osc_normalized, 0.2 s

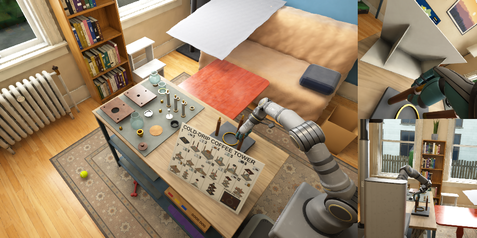R 508 -117 152, 0 0 -100, 34 94 0, 13, tips 13 24 104, 18 50 106, 4 49 105. Base. Camera 284 579 1063, 46 -47 -75, -72 -70 -1

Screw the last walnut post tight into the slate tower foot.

[0.001, 0.001, 0.006, -0.001, 0.000, -0.674, 1.00, 0.000, 0.005, -0.006, 0.000, 0.000, 0.000, 0.000, 0.000, 0.000, 0.000, 0.000, 0.000]
